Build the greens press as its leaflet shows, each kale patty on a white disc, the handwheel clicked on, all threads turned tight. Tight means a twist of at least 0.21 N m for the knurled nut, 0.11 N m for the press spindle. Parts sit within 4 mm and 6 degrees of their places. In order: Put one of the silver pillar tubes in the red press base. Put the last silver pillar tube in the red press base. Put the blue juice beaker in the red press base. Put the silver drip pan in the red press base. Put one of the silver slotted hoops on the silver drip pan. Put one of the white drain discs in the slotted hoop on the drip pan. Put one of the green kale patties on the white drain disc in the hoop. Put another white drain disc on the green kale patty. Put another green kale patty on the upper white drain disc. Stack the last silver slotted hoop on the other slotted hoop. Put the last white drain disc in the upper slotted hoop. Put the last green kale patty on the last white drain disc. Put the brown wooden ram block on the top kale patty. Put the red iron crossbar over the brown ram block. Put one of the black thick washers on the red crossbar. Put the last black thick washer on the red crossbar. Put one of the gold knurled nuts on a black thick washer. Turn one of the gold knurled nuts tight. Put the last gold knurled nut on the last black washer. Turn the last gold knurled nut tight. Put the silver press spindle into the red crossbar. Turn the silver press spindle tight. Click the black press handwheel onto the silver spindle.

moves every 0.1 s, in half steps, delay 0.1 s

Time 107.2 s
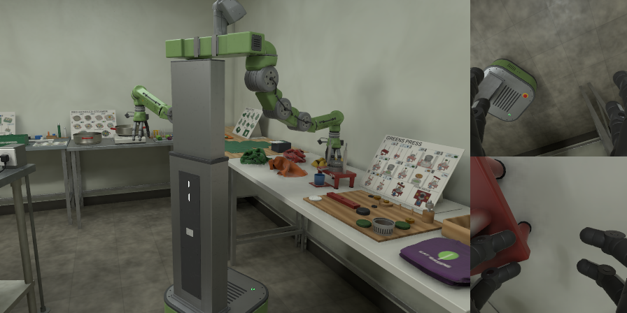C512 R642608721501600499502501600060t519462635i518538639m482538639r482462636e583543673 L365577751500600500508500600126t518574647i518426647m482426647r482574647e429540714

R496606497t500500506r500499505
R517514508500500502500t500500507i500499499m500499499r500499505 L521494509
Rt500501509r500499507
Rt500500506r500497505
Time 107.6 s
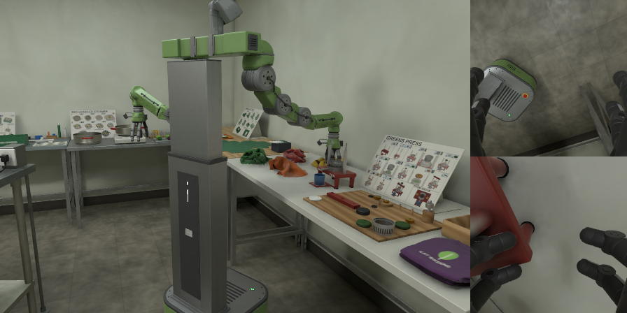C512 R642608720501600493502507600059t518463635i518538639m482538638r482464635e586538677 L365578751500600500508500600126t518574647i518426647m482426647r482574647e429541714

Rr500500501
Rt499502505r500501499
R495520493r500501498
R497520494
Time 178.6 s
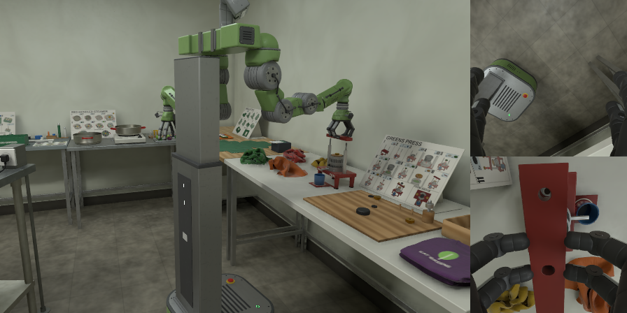C512 R639566685500600500404500472029t519477630i518521630m482521631r482477631e580519637 L405577759500600500537500593126t518574647i518426647m482426647r482574647e454541705

Rt500507497m500486492r500517491
hold
R498498498502500500500
R498502498504500502500
R496506497504500502500
R498506496504500500500
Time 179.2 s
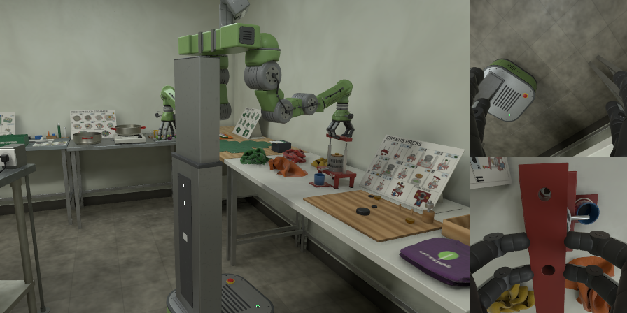C512 R639567685500600501404500472029t519477630i518521630m482521630r482477630e580520637 L405577759500600500537500593126t518574647i518426647m482426647r482574647e454541705

R498506496
R500504498
R500506496
R500504498
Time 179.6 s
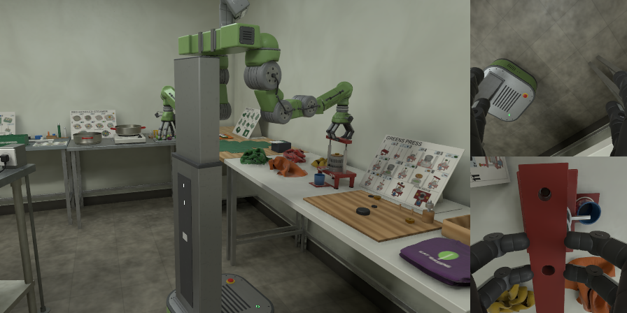C512 R639569685500600502404500472029t519477630i518521630m482521630r482477630e580522636 L405577759500600500537500593126t518574647i518426647m482426647r482574647e454541705

R498506496
R498506496
R498508496
R500506496
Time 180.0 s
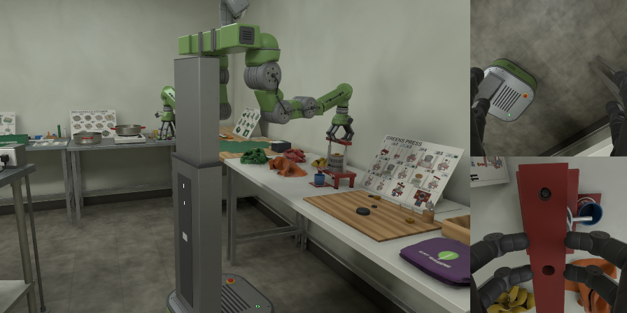C512 R639572685500600502404501472029t519477630i518521630m482521630r482477630e579523636 L405577759500600500537500593126t518574647i518426647m482426647r482574647e454541705

R500502498
hold
hold
hold
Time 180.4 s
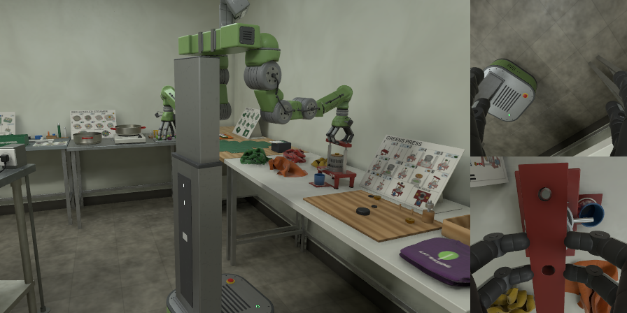C512 R639573685500600502404501472029t519477630i518521630m482521630r482477630e579524636 L405577759500600500537500593126t518574647i518426647m482426647r482574647e454541705

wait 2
R498494496
hold
R498498496
R498502496
R498504496
R500504496
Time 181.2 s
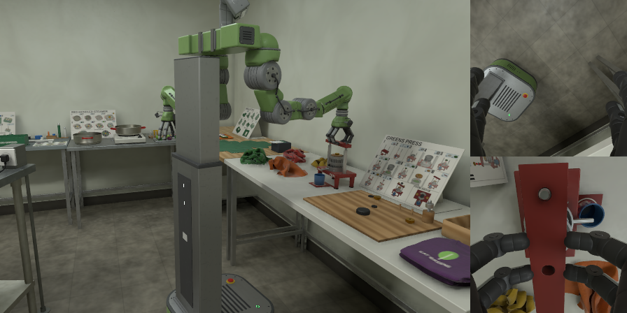C512 R639574685500600502404501472029t519477630i518521630m482521630r482477630e579525636 L405577759500600500537500593126t518574647i518426647m482426647r482574647e454541705

R500504496
R498504496
R498504498
R498504498
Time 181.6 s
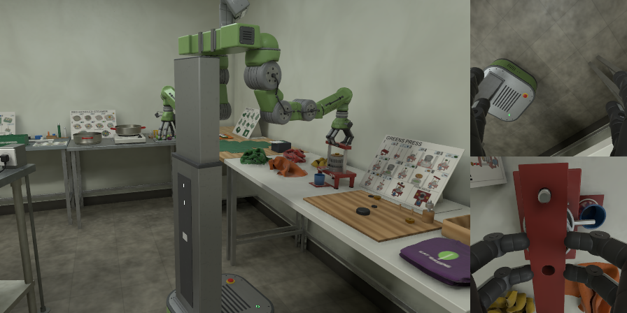C512 R639576685500600502404501472029t519477630i518521630m482521630r482477630e579526636 L406577759500600500537500593126t518574647i518426647m482426647r482574647e454541705

R500504496
R498502496
R498500496
hold
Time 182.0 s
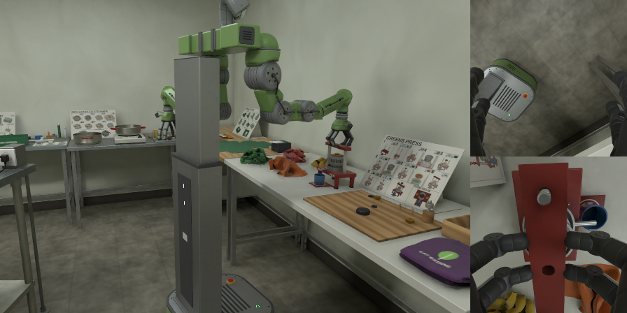C512 R639578685500600502404501472029t519477630i518521630m482521630r482477630e579527636 L405577759500600500537500593126t518574647i518426647m482426647r482574647e454541705

hold
R500500496500500500500t500503499i500493498m500492497r500509496
R500498496t500500501i500499500m500499500r500501500
R500494496t500499500i500501500m500501500r500499500
R500490496t500498500i500502500m500501500r500499500
R500474496t500498499m500502499r500499499
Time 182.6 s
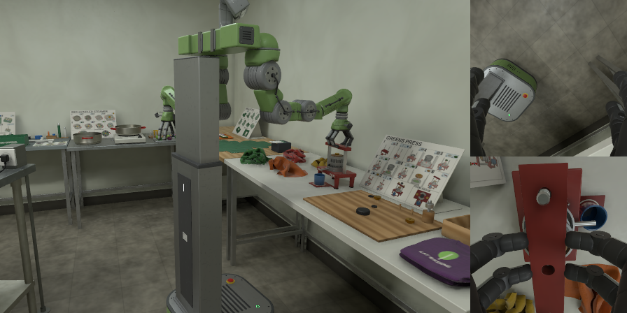C512 R639578685500600502404501472031t519475631i518522631m482523631r482476631e579527636 L405577759500600500537500593126t518574647i518426647m482426647r482574647e454541705

R499458492500504500500t500497499i500502499m500502499r500498499
R503452475500514500500t500497500i500505500m500506500r500496500
R508456451500526500500i500505500
R514476420500542502500
